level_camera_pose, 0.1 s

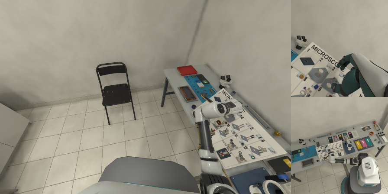R 491 522 355, 50 84 20, 80 -54 27, 47, tips 15 16 124, 23 78 125, 6 78 125, -9 40 66, -22 39 60. Base. Camera 783, 0 76 65, 100 0 0
R623630339550584520580446527047t500500500i500500500m500500500r500500500l500500500 B500500500

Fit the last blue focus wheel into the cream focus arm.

B544514507
